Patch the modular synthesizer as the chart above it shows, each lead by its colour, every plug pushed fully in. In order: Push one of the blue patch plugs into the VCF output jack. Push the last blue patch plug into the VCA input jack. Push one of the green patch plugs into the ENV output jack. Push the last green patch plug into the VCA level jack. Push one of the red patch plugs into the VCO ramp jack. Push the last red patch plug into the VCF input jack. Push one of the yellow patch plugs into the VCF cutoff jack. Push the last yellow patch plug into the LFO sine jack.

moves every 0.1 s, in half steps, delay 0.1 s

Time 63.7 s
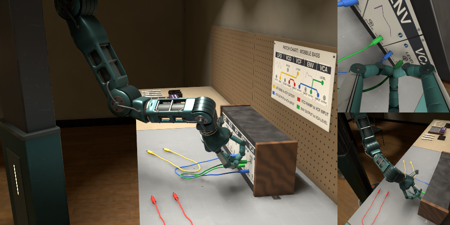C515 R554619526566575505544467417001t500490637i505503634m490506637e463567535

R512498503
R512498503
Ri496498498
Rt500507495i495497497m508495494
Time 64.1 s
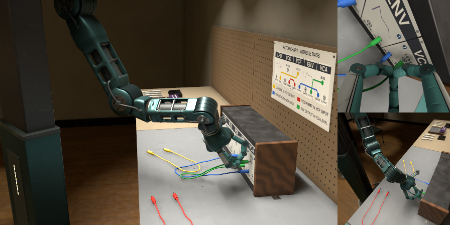C515 R555619526566575505544467417001t500490637i505503634m490506637e465566534

Rt500508495i495497496m509495493
hold
hold
hold
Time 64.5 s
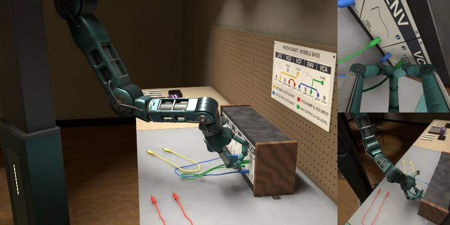C515 R556619526566575505544467417001t500490637i505503634m490506637e465566534

hold
hold
R508500500t500509494i493496495m511494492
R512500501t500510493i492495494m512493490
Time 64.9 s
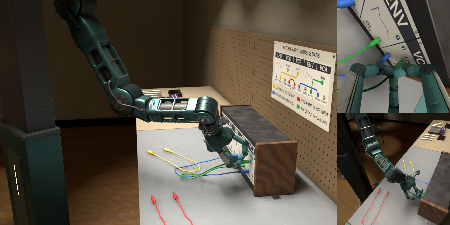C515 R556619526566575505544467417001t500490637i505503634m490506637e465566534

R518498501
R522498501
R526498501
R528500501
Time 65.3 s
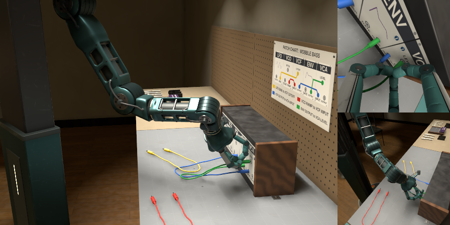C515 R557619526565576505544467417001t500490637i505503633m490506637e467565534

hold
R520500501
hold
hold
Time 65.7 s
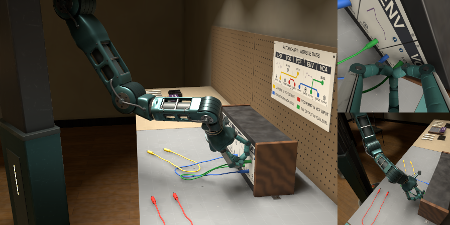C515 R558619526565576505544467417001t500490637i505503633m490506637e468564534

R516500503t500509494i494497495m511494491
R510500502t500503497i500500499m505497495
R506500502t500496499i507504502m498501498
R502502502t500493500i510506503m495503500
R498502502i510506504m495503501
